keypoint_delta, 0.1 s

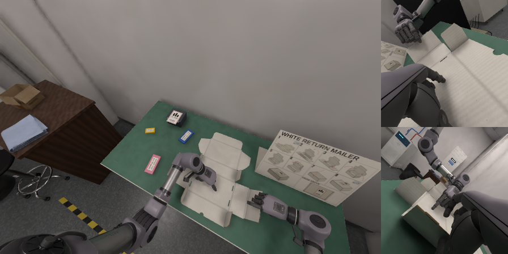R 313 736 60, -37 87 32, -82 -47 32, 23, tips 15 22 105, 24 77 110, 5 43 74, -11 40 66, -27 38 59. L 93 787 165, 1 100 0, -90 1 44, 74, tips 16 14 122, 26 -107 124, 5 -43 74, -11 -40 66, -27 -37 60. Base. Camera 1649, 0 81 58, 100 0 0

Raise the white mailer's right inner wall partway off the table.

R475481511509505495501503499t500499501i500501500m500500500r500500500l500500500 L501511495509497496481502511t499492502i501496498m500500500r500500500l500500500 B500500500
